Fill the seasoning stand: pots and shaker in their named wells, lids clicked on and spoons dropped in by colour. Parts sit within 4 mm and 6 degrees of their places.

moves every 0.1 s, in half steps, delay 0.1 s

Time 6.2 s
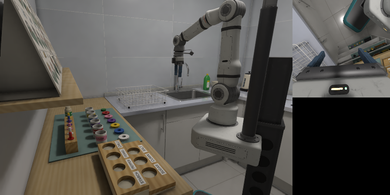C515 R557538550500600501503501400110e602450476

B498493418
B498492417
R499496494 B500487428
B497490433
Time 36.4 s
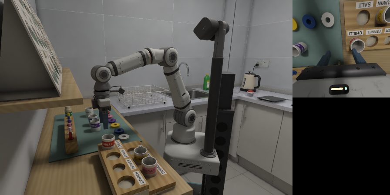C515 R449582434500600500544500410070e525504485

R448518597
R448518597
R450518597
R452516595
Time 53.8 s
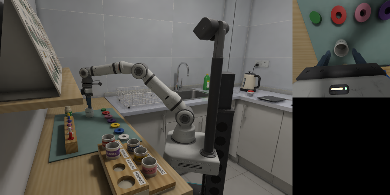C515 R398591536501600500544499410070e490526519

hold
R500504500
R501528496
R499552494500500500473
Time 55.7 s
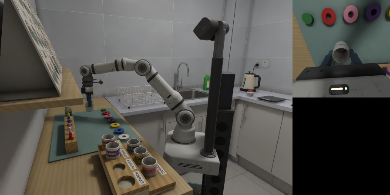C515 R405584521500600500544500410053e499517511

R550478399
R551484397
R551486397
R551486397
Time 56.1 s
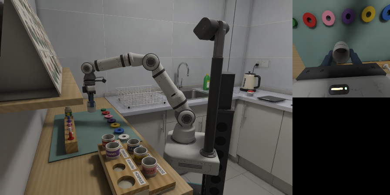C515 R416580500500600500544500410053e509509503

R551486397
R551486397
R550488399
R550488399
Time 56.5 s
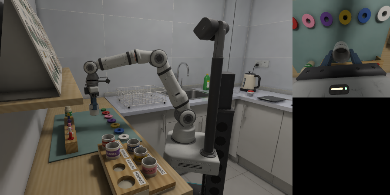C515 R427577479500600501544501410053e518505496

R551488397
R551488397
R551486397
R550486399
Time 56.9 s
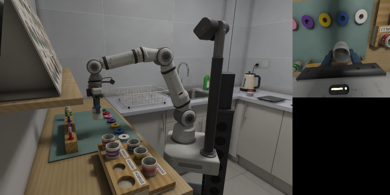C515 R437575457500600501544501410053e524504491

R551488397
R550488399
R550488399
R550486399
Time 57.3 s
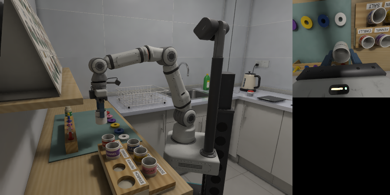C515 R448573436500600501544501410053e527504484

R551488397
R551488397
R551488397
R550486399
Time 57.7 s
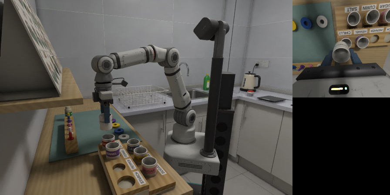C515 R459570415500600501544501410053e528506475

R550488399
R550490399
R551490397
R553494398
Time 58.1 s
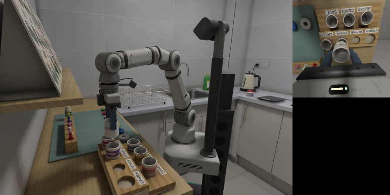C515 R470568393500600501544501410053e528511464

R550504399
R548522402
R545540410
R535560427
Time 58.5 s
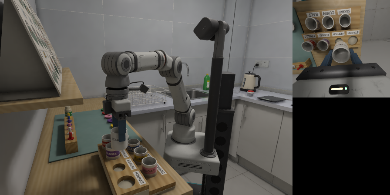C515 R480570372500600501544501410053e528519450

R526574448498500499500
R514570473
R506554487
R501526498
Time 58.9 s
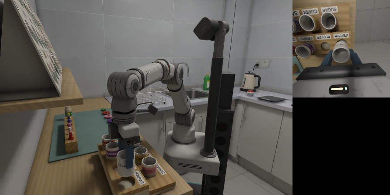C515 R485584363500600500544500410053e528523445

R500508500
hold
hold
R497508501
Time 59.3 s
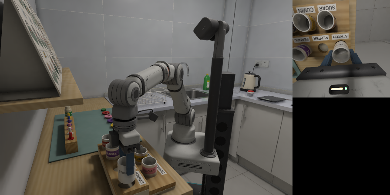C515 R485587363500600500544500410053e528523445

R497516501
R497524501
R498526499
R500524500
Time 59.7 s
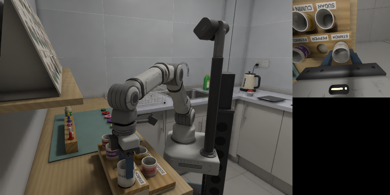C515 R484591363500600500544500410053e528523444

R500518500500500500511
R500508500
R500504500
hold
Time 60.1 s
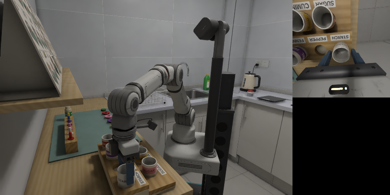C515 R484594363500600500544500410064e528524444

hold
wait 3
R500476500
R499452502
R494444513
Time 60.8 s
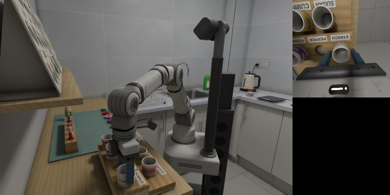C515 R484591362500600500544500410064e528523445

R485452526500500500496
R465462551498500503500
R447472573497500508500
R438482591497500508500
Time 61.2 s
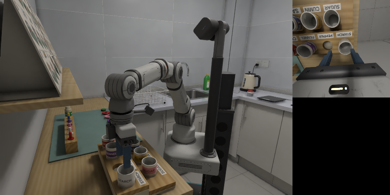C515 R479582370499600499544500410060e528518452

R434490593497500508500
R434494593496500509500
R435494594496500509500
R435496594496500509500
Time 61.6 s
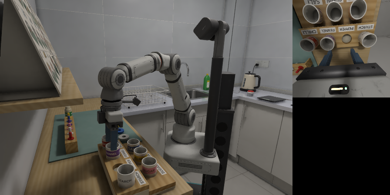C515 R466579389492600496545500410060e527510466

R434498593496500509500
R434498593496500509500
R435496594496500509500
R435496594498500511500
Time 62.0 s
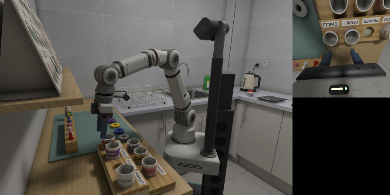C515 R452579409486599492545499411060e527506477

R434496593498500511500
R434498593496500509500
R435498594496502509500
R435498594496502509500
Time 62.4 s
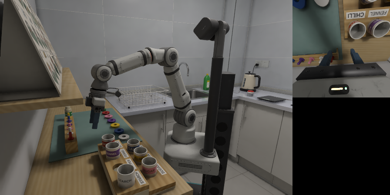C515 R438579428480597489545499411060e526504485

R434496593496500509500
R434496593496500509500
R435498594498500511500
R435498594498500511500
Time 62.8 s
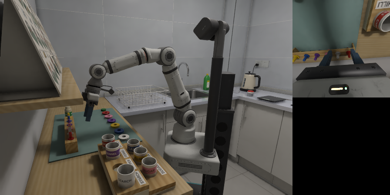C515 R426578445475596486545499411060e524503490

R435496594496500509500
R434496593496500509500
R434498593496500509500
R434498593496500509500
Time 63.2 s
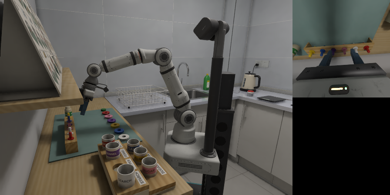C515 R410577467468593483545500411060e518505498

R435496594496502509500
R437496592496502509500
R437496592496500509500
R434498593498500511500
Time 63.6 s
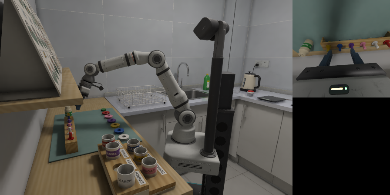C515 R398577484462591481544499410060e512508502

R434500593498500511500
R437504592497500508500
R437510592498500506500
R440524587
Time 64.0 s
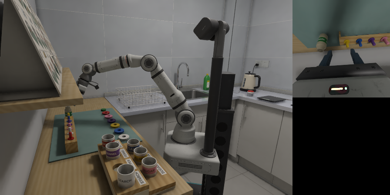C515 R383577506457587478545500411060e499517512

R448536576
R468540551499500502500
R482538526
R494522508
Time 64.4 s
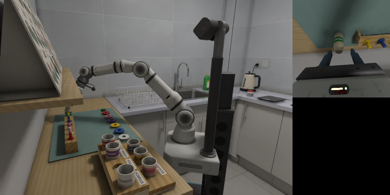C515 R373585519456587477545500411060e491525518

hold
hold
hold
R500500500
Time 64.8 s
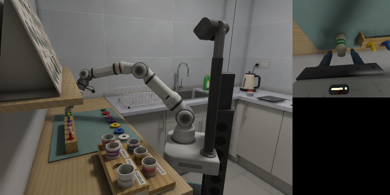C515 R373587520455587477545500411060e490525518

hold
R498508499
R492522497
R483540493
R472554488
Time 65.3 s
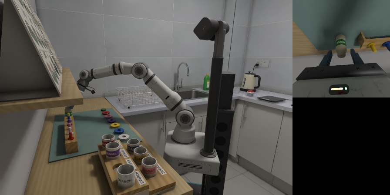C515 R372590520455587478545500411060e489527518

R473552486500502500472
R481538489
R492516494
hold
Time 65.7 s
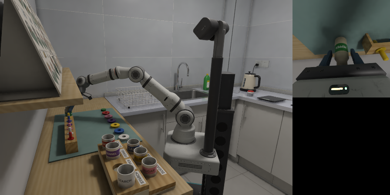C515 R367599517455587478544500410054e484532517

R500500500
hold
hold
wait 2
R501470498
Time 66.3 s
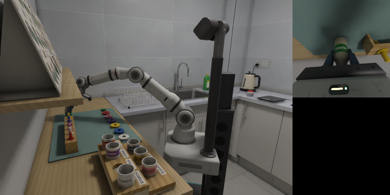C515 R367599517455587478544500410042e484532517

R502440497
R510410490
R519400479
R530398463
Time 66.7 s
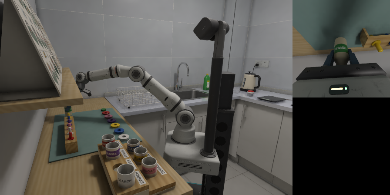C515 R368589516455587478544500410042e486529517

R542406446
R553430430
R564450418
R568472411
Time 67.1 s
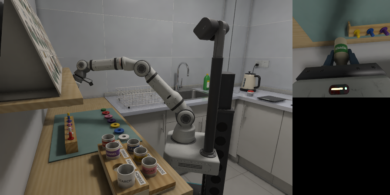C515 R377569504455587478544500410042e499517509

R571486408
R572498406
R573500407
R573502407
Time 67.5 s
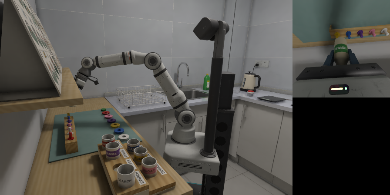C515 R390566487455586478544500410042e510509504

R571502408
R571502408
R571502408
R572502406
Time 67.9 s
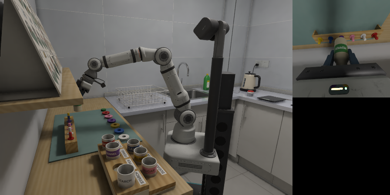C515 R407567465455586478544500410042e525502498

R572502406
R572502406
R572502406
R571502408
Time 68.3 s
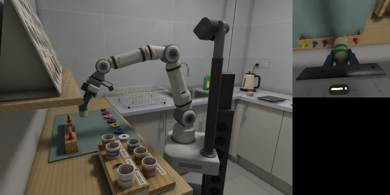C515 R423568446455586478544501410042e534500494

R571502408
R572502409
R572502406
R572502406
